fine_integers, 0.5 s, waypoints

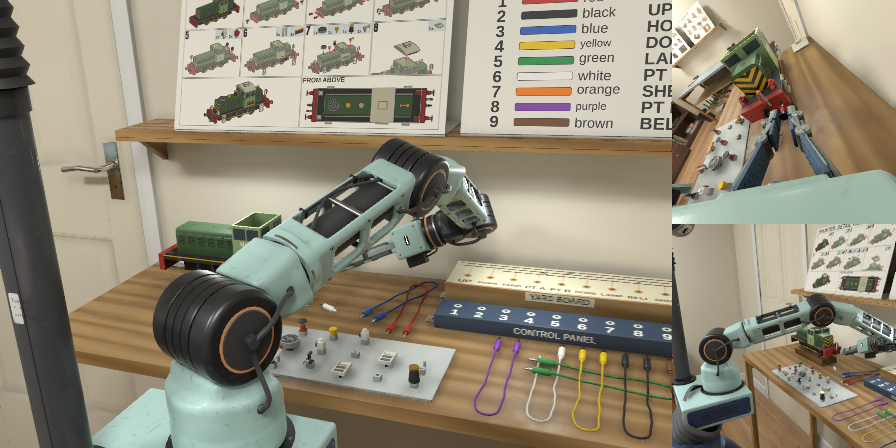R 641 98 879, -11 91 -39, 96 1 -26, 15. Base. Camera -542 -390 1376, 88 37 -31, 37 -93 -5
64147,9783,87900,-15622,-13220,-7432,1491,0,0,0

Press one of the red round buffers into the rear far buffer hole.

64071,10355,88083,-15645,-13216,-7432,98,-14,9,1
